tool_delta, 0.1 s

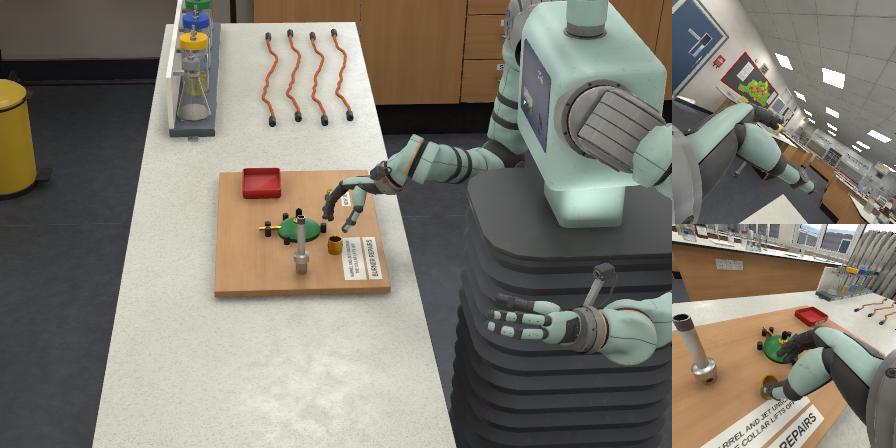R 18 1063 1825, -45 84 -32, -58 0 81, 40, tips 12 13 105, 21 65 105, 6 65 105. L 229 852 1234, -95 -11 29, 25 30 92, 81, tips 13 10 103, 18 -89 104, 3 -89 105. Base. Camera 1145, 1 51 86, 100 -1 0

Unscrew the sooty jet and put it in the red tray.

R505512498497489505501t500500500i500500500m500500500 L499500500 B500500500
